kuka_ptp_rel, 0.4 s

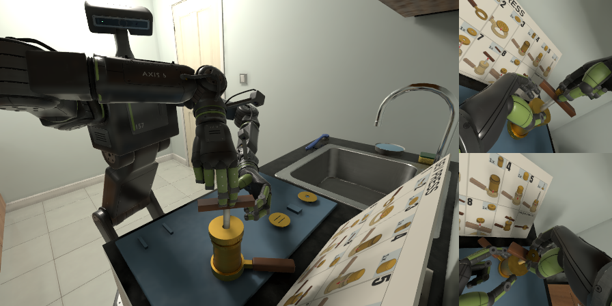R joints 111 32 -107 96 70 -97 109, 551 -201 195, 2 -3 -100, 66 -75 3, 19, tips 19 29 124, 23 64 126, 5 61 125, -10 43 56, -22 42 51. L joints 73 18 -96 82 -51 -12 -148, 554 -158 142, -8 -99 -14, -100 8 0, 39, tips 15 -19 124, 25 -74 125, 4 -73 125, -11 -42 59, -22 -41 54. Torso joints 476. Base. Camera 743 -488 420, -49 79 -37, 85 52 -3

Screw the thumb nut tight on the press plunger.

R: PTP_REL {A1 0.60, A2 9.52, A3 0.67, A4 8.04, A5 -3.88, A6 15.51, A7 -22.28}
R: GRIP(4.6)
R: SET_thumb({thumb_x -2.1, thumb_y -3.9, thumb_z 1.5})
R: SET_index({index_x 0.9, index_y 1.2, index_z 0.4})
R: SET_middle({middle_x 0.0, middle_y 1.7, middle_z 0.1})
L: PTP_REL {A1 2.21, A2 5.21, A3 0.13, A4 4.30, A5 0.38, A6 1.51, A7 1.11}
L: GRIP(42.6)
L: SET_thumb({thumb_x -0.1, thumb_y -1.4, thumb_z 0.9})
L: SET_index({index_x -1.2, index_y 1.0, index_z 0.8})
L: SET_middle({middle_x 0.4, middle_y 1.1, middle_z 0.1})
L: SET_ring({ring_x 0.0, ring_y 0.0, ring_z 2.7})
L: SET_little({little_x -0.1, little_y 0.3, little_z 2.7})
